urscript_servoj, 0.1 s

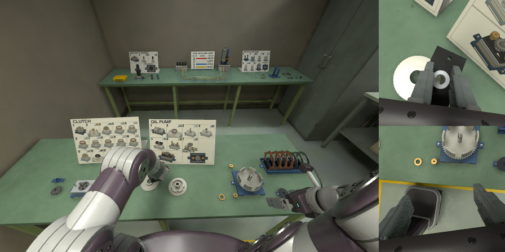R joints 60 -5 0 146 39 44 72, 249 -325 1134, 40 18 -90, 32 -95 -5, 94. L joints -10 -2 79 82 -107 28 -33, 459 217 953, 52 36 -77, 57 -82 1, 27. Torso joints 781. Base. Camera 25 2 1665, 75 3 -66, 3 -100 0
servoj([1.0557, -0.0904, -0.0078, 2.5554, 0.6765, 0.7668, 1.2598]) # right
rq_move(0) # right
servoj([-0.1816, -0.0414, 1.3795, 1.4302, -1.8659, 0.4868, -0.5708]) # left
rq_move(183) # left
set_torso([0.781])
set_base([0.000, 0.000, 0.0000])

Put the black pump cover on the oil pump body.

servoj([1.0553, -0.0906, -0.0078, 2.5556, 0.6760, 0.7659, 1.2604]) # right
servoj([-0.0801, -0.0033, 1.3134, 1.4512, -1.7702, 0.5185, -0.6068]) # left
rq_move(207) # left
